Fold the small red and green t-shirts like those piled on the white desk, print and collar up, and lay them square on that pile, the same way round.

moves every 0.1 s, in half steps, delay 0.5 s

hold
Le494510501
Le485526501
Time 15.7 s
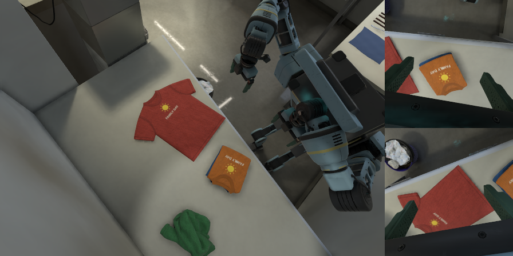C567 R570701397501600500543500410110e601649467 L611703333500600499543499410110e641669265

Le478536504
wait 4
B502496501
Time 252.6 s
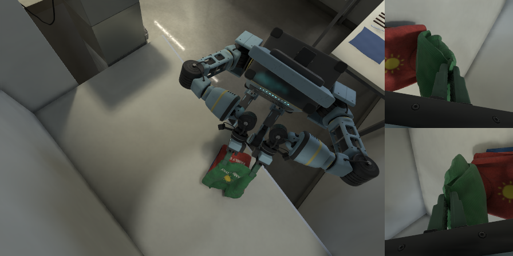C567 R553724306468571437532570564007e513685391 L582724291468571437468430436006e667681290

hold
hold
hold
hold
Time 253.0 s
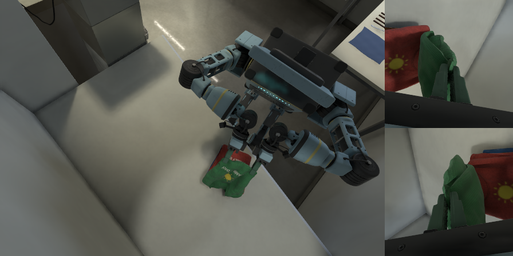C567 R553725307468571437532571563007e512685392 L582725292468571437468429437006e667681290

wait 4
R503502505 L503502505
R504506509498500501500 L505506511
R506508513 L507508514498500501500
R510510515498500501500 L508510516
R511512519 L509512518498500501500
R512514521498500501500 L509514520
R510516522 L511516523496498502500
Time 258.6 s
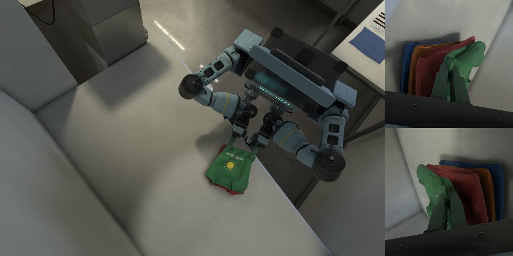C567 R566755332464561429527579554007e513703388 L595755318464561429473421446006e645689294

R500498500502500499510 L501500502502500499511
R501498502504500498518 L501498502504500498519
R501498502504500498500 L502498504504500498500
R503498505505500497500 L503498505505500497500
R505496511509500496500 L505496511509500496500
R510494517514500493500 L510494515514500493500
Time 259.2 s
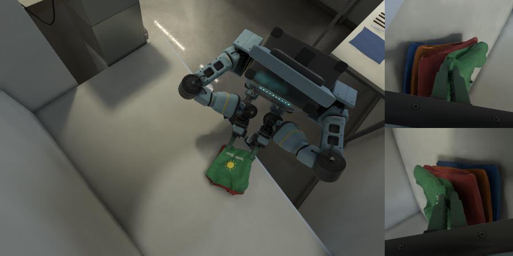C567 R566755332465562430528578556008e512703388 L595755318465562430472422445013e646689294

R513492523519500489500 L513492523520500491500
R515490526523500487500 L515488526523500487500
R513484527527500487500 L516484528524500486500
R513478527527500487503 L513478527526500485500
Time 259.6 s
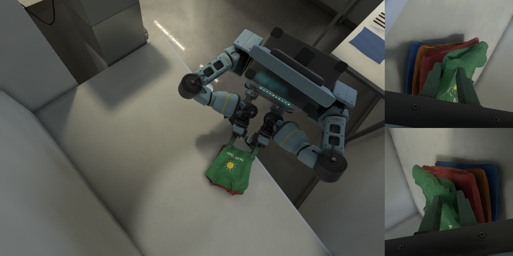C567 R566754333466565432529576558025e512702388 L595755319466565432471424442025e647689294

R513464523526500485500 L511464523527500487500
R510450517526500485508e498462510 L509450518525500488510
R503436507527500487500 L504438505524500486500e541464498
R496428497527500487510 L497426495526500485515e543468497
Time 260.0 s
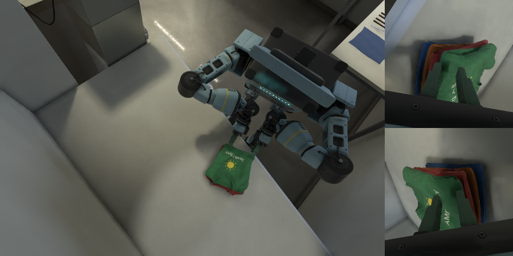C567 R569752339472577443535563569025e511699390 L598753324472577443465437431025e652687292

R490428483527500487500 L490424483526500485500e539476497
R486434476524500486505 L487434473524500486506
R488448475519500489500 L487448473518500491500
R490464478514500493500 L490464478513500494500
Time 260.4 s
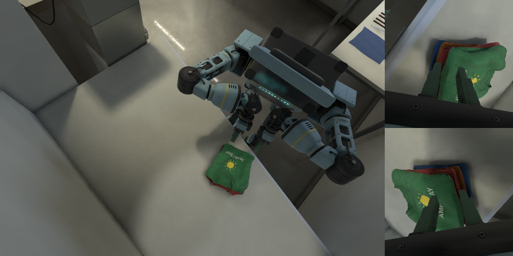C567 R572741343481591463540542581035e510692392 L600742329481591463459458419035e660682291

R495480489 L495482489
R498494496 L498496496502500499500
hold
hold
